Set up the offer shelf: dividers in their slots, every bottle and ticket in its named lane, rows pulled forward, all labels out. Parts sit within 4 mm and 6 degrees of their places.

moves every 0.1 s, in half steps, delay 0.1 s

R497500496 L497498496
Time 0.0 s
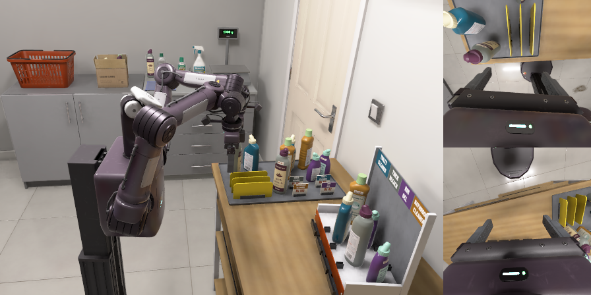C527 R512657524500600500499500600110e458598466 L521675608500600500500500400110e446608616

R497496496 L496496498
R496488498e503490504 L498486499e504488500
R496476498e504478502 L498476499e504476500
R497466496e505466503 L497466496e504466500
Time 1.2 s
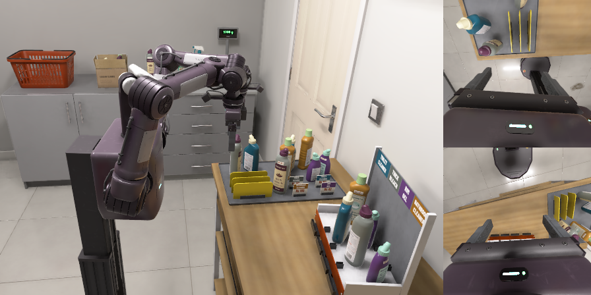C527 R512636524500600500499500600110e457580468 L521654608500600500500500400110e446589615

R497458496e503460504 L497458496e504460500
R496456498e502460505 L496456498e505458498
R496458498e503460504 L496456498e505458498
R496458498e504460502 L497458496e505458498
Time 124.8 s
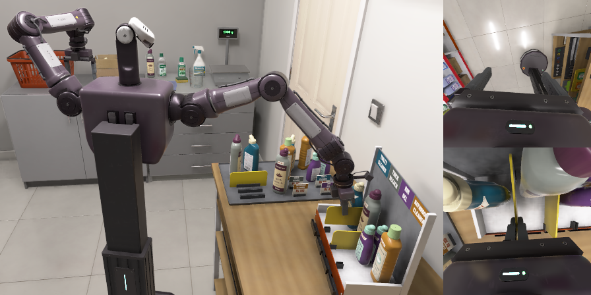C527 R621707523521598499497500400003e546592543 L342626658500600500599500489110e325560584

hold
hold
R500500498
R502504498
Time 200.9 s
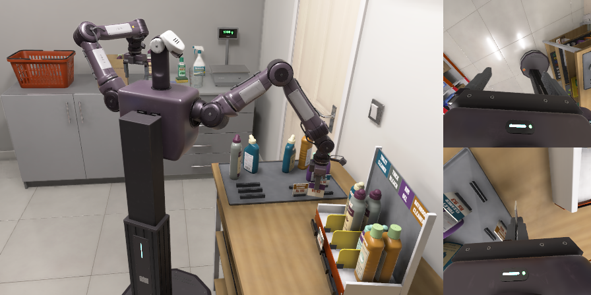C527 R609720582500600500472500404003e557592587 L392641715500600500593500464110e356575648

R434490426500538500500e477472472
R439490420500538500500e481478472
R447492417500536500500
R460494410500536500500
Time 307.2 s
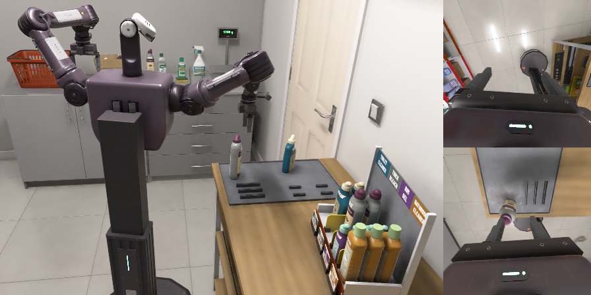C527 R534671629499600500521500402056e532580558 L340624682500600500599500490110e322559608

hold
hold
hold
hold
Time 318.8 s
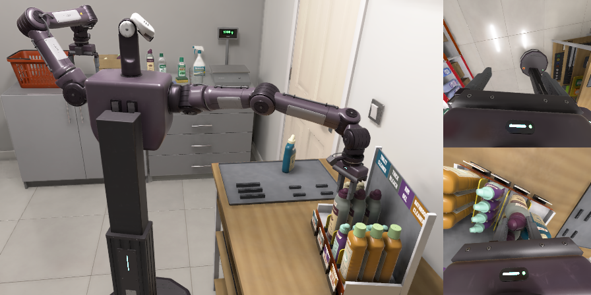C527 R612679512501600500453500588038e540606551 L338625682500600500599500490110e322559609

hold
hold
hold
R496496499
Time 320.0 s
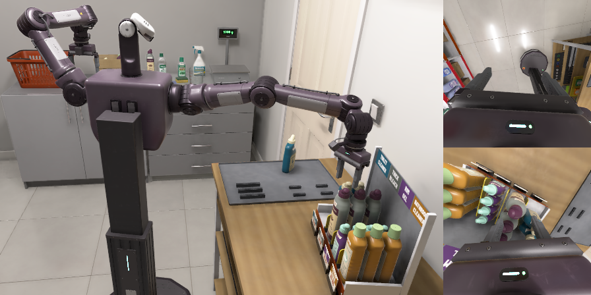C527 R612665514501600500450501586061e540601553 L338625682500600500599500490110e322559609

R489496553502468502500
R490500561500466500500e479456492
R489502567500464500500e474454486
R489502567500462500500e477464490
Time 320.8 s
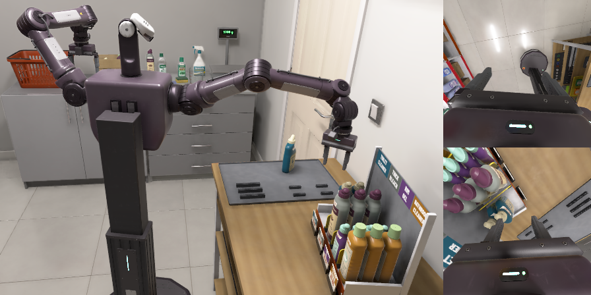C527 R609666541500600500413500549061e533586551 L338625682500600500599500490110e322559609

R489508565500464500500
R489508565500462500500
R489508565500462500500
R487508565502464500500
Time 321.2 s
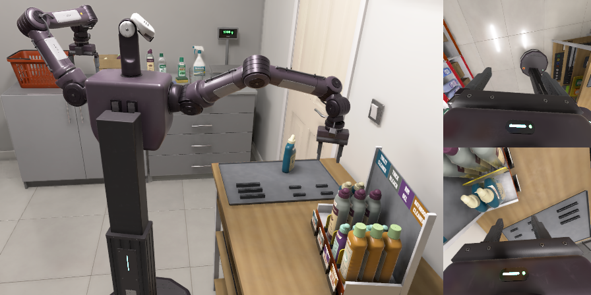C527 R607668556500600500402500522061e531583552 L338625682500600500599500490110e322559609

R487508565502464500500
R489508565500464500500
R489508565500464500500
R489510565500464500500
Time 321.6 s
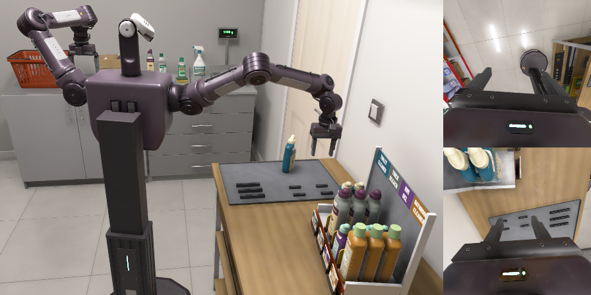C527 R605670571500600500400500494061e532581555 L338625682500600500599500490110e322559609

R489510565502464500500
R489510565502462500500e511506518
R489508563500462498500
R487508563500464500500
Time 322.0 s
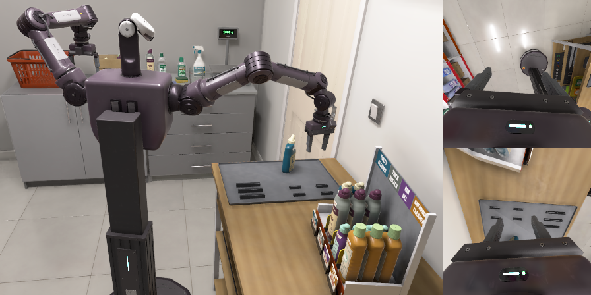C527 R603673586500600500406500466061e534581559 L338625682500600500599500490110e322559609

R487508563500464500500
R489508565500464500500
R489508565502464500500
R489508563502462500500
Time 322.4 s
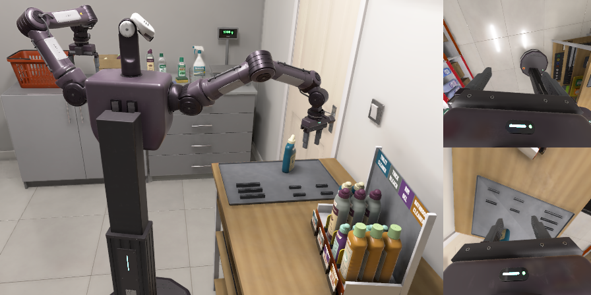C527 R601675601500600500419499441061e536582566 L338625682500600500599500490110e321559608

R489506563500462500500
R487508563500464500500
R489508563500464498500
R489506563502464498500
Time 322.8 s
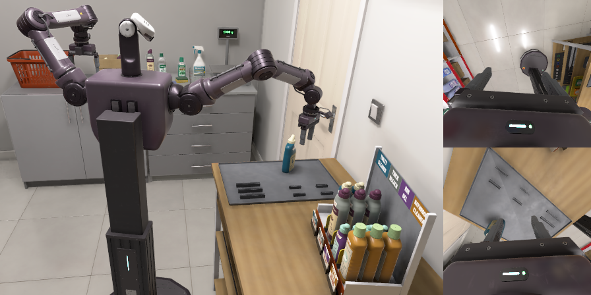C527 R600677614499600500436499423061e538583574 L338625682500600500599500490110e321559608

R489508563502464500500
R489508565500464500500
R489508565500464500500
R489506563500464500500
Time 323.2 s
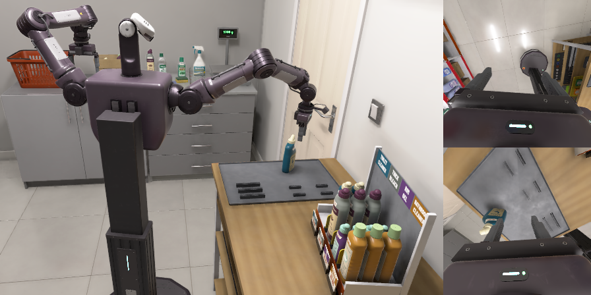C527 R598680631500600500463499407061e539584584 L338625682500600500599500490110e321559608

R490506561500462500500
R489506563502462498500
R489506563502464498500
R489506563500464500500
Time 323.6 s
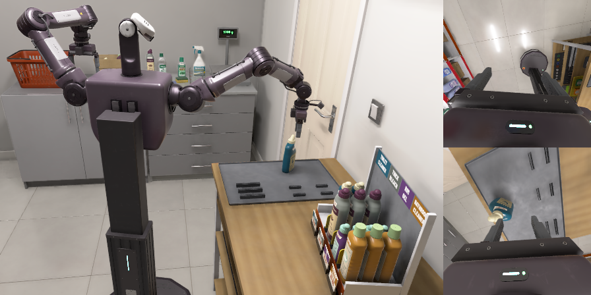C527 R596682645500600500491500400061e538585596 L338625683500600500599500490110e321559608

R488506559500466500500
R489506551502470500500
R492504537502478500500
R494502521500486498500
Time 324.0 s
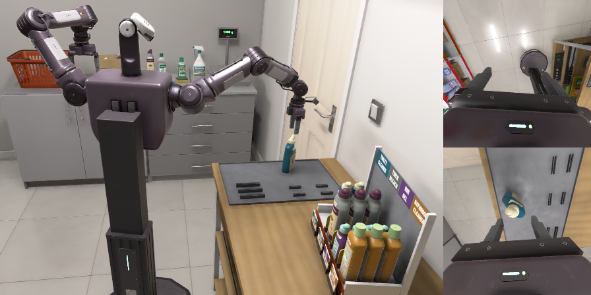C527 R594684658499600499516500401061e536587607 L338625683500600500599500490110e321559608

R495498507
R496496499502498500500
hold
hold
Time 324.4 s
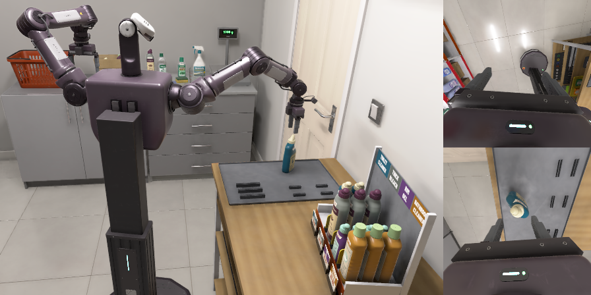C527 R594684660500600500521500402061e535588610 L338625682500600500599500490110e321559608

hold
hold
hold
R497496495
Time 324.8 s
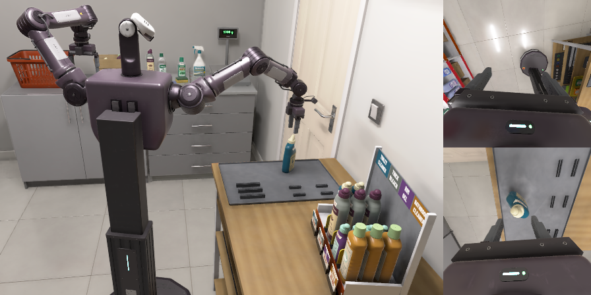C527 R594684660500600500520500402061e535588610 L338625683500600500599500490110e321559608

hold
hold
hold
hold
R498508498
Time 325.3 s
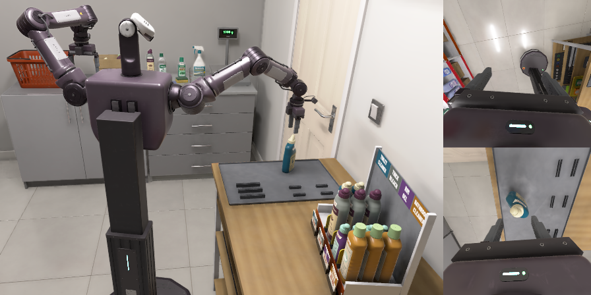C527 R594684660500600500520500402061e535588610 L338625682500600500599500490110e321559608

R498522498500502498500
R498538498
R498548498500500500500
R499548496
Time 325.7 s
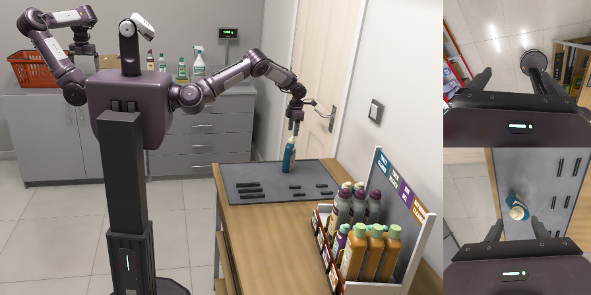C527 R594689660500600500519500402061e537590610 L338625682500600500599500490110e321559608

R498540498
R496530497
R496520497
R496510497
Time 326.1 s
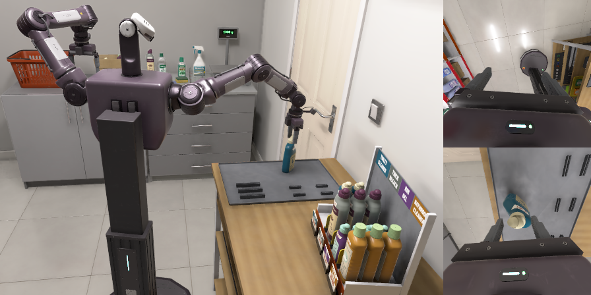C527 R594699660500600500520500402061e538595612 L338625683500600500599500490110e321559608

hold
hold
R496496497500500500471
hold
hold
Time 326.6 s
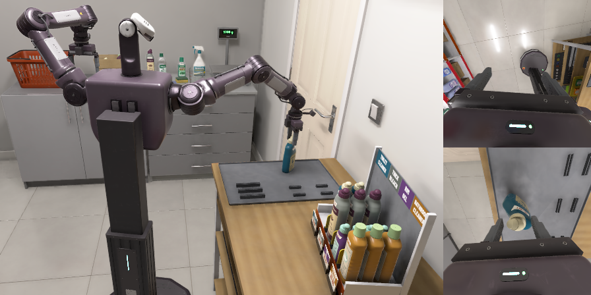C527 R594700660500600500520500402061e538596612 L338625682500600500599500490110e321559608

hold
hold
hold
R496496497
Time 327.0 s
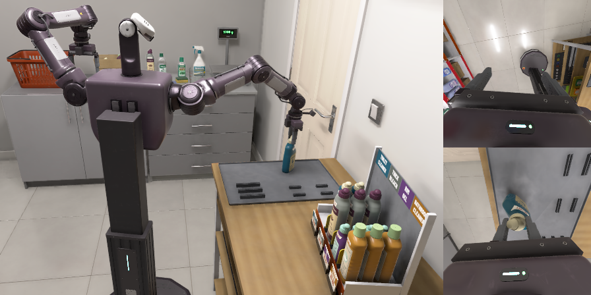C527 R594700660500600499520499402036e538596612 L338625682500600500599500490110e321559608

R496484497
R496470497
R498454498
R497444491500504498500
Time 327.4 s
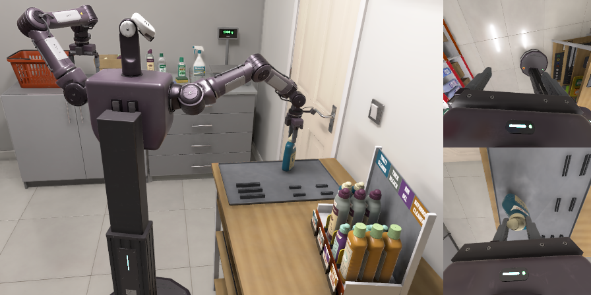C527 R594697660500600499520500402035e538595611 L338625683500600500599500490110e321559608

R498454477500514498500
R498472461500522500500
R503480446500530500500
R506480440502536500500
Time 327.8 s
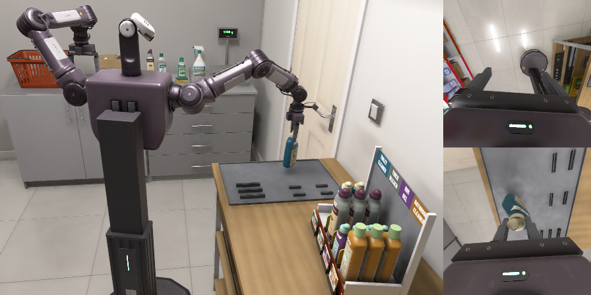C527 R595690654500600499508499400035e538590607 L338625682500600500599500490110e321559608

R505482436502538500500
R503482434500538500500
R503480436500536500500
R503478436500536500500
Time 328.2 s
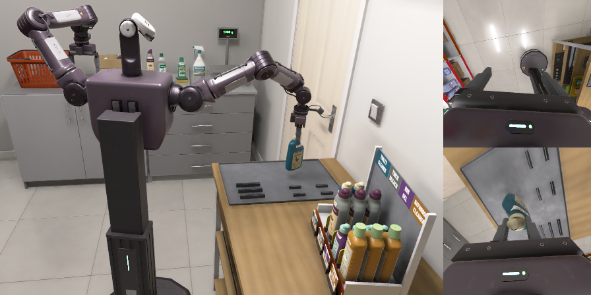C527 R597687640500600500479500402035e540588594 L338625682500600500599500490110e321559608

R501480435500538500500
R501482433500538500500
R503482434500538500500
R505480434500536500500
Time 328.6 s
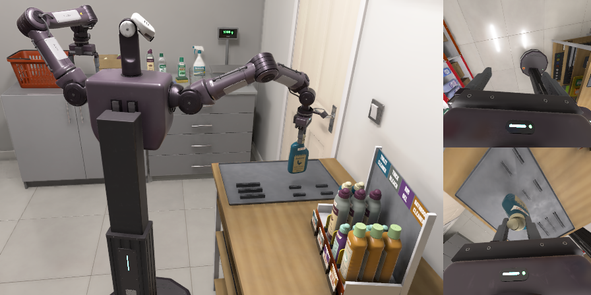C527 R598684626500600500451500413035e541587582 L338625682500600500599500490110e321559608

R503480436500536500500
R501482435500538500500
R501482433500538500500e489490468
R503480434498536500500e489488472
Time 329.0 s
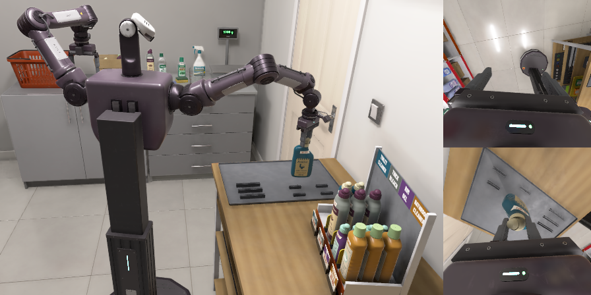C527 R599681613500600500428500430035e540586572 L338625682500600500599500490110e321559608

R503480436498536500500e491492472
R503482436500538500500e489494470
R503484434500538498500
R503482434500538498500
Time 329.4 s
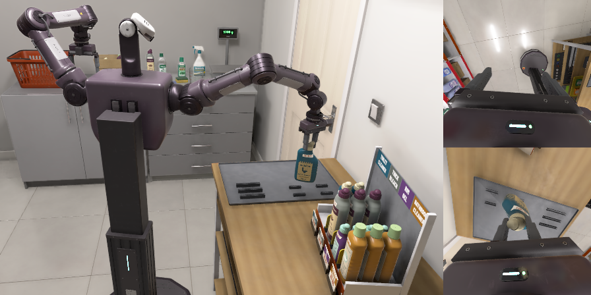C527 R601678598500600500412500453035e537584565 L338625682500600500599500490110e321559608

R503480436500536500500
R502482438500536500500
R502484438498538500500
R503482436498538500500
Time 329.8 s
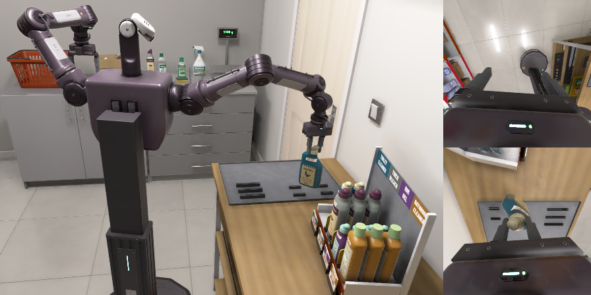C527 R602675585500600500402500480035e534583558 L338625682500600500599500490110e321559608

R505484436500536500500
R505484436500536498500
R502486438500538498500
R502488438500538500500
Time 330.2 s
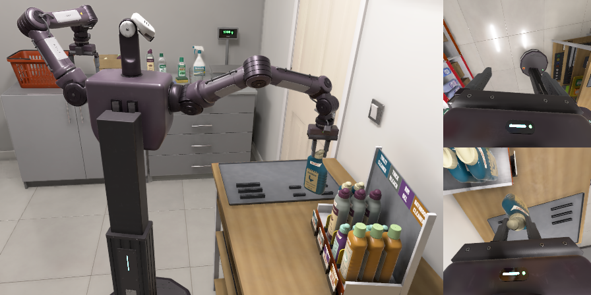C527 R604673571500600500400500509035e532583553 L338625682500600500599500490110e321559608

R502490438500538500500
R504492438500538500500
R504494438500536500500
R504498438498536500500
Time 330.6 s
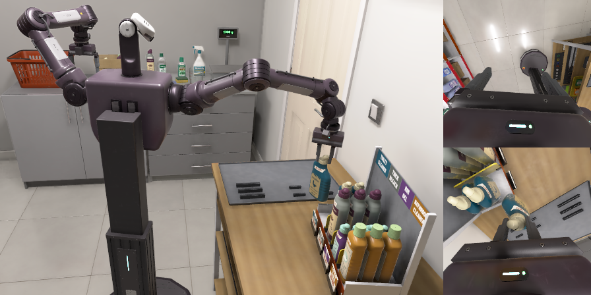C527 R605672557499600500407499538035e531585549 L338625682500600500599500490110e321559609

R504502440498536498500
R506506442500536498500
R507510444500534500500
R506512452500530500500
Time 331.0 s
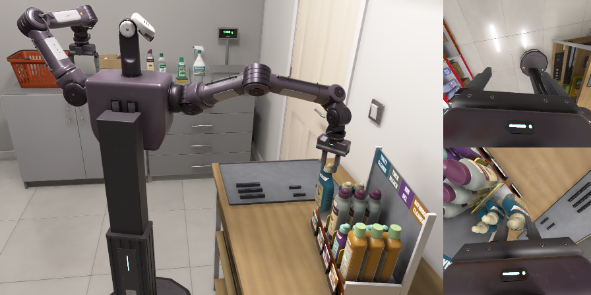C527 R607674545500600500421500562035e532588547 L338625682500600500599500490110e321559609

R504510466500522500500
R501506480500512500500
R498498489498506500500
R497494495
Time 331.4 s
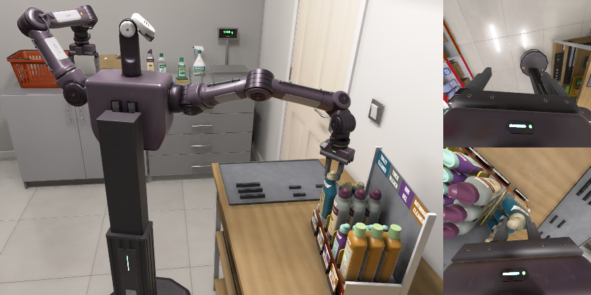C527 R609677538500600500431500572035e534593547 L338625682500600500599500490110e322559609

hold
hold
R503506496504500501500
R511516498
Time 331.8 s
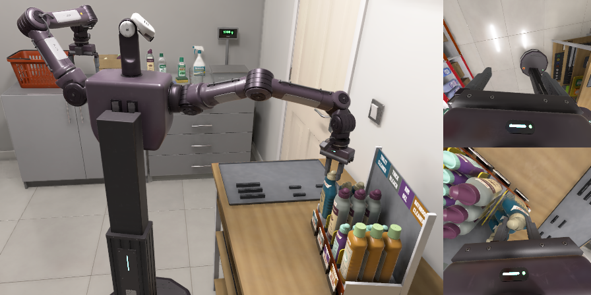C527 R609677538500600500431500573035e534593547 L338625682500600500599500490110e321559609

R512526498502498500500
R508532499502498500500
R502528498
R498520498
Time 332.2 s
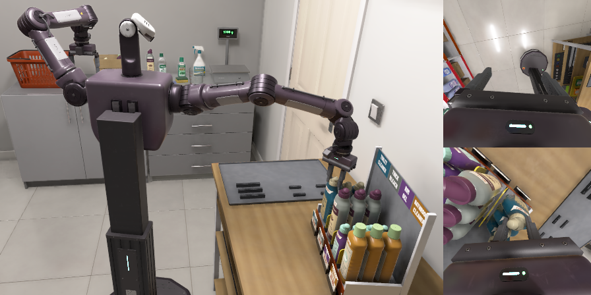C527 R612684538499600502431497572035e537598549 L338625682500600500599500490110e322559609

R494514497
R494508499
R496502497
hold
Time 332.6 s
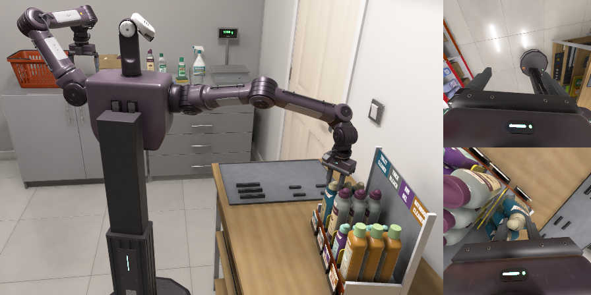C527 R612688538499600502431498572035e538600549 L338625682500600500599500490110e321559609

hold
hold
R498496498
hold
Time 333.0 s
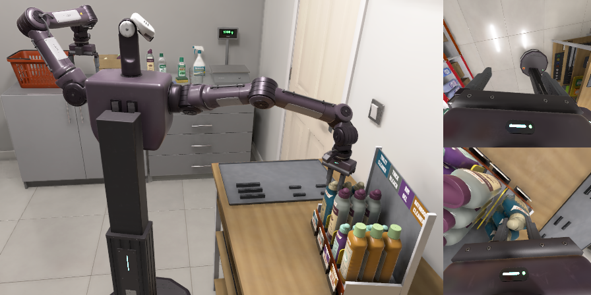C527 R612688538499600502431498572035e538601549 L338625682500600500599500490110e322559609

hold
hold
R496494497
hold
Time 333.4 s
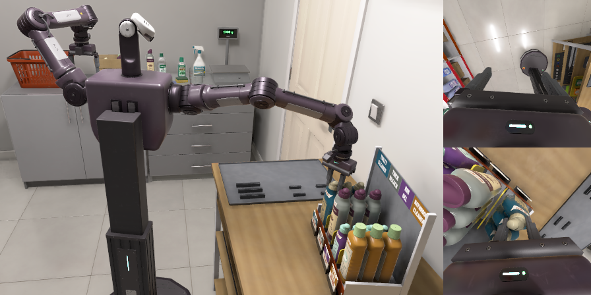C527 R612688538499600502431497572035e538601549 L338625682500600500599500490110e322559609

hold
hold
R496494499500500500517
R496498499
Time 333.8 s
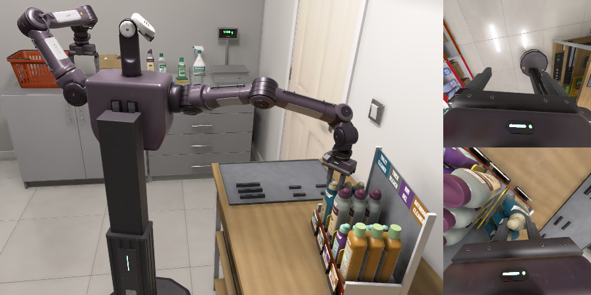C527 R612688538499600502431497572035e538601549 L338625682500600500599500490110e322559609

hold
R496498497
hold
hold
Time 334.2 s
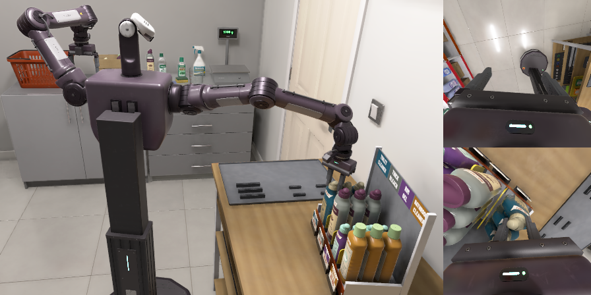C527 R612688538499600502431497572035e538601549 L338625682500600500599500490110e321559609

hold
hold
hold
R496490499
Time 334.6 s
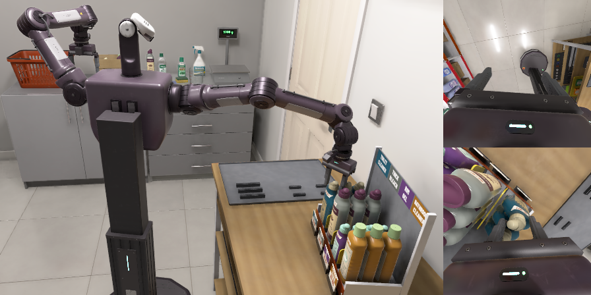C527 R612688538498600502431497572052e538601550 L338625682500600500599500490110e321559609

R496478499
R496464497
R496450497
R493446503
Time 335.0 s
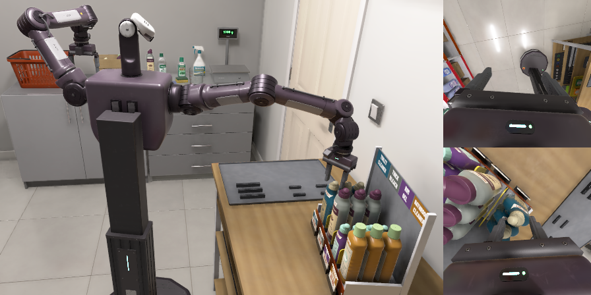C527 R612682538499600502431498572052e538599550 L338625682500600500599500490110e322559609

R488450510
R473462528e472460483
R455474551500500498500e457450466
R442478569
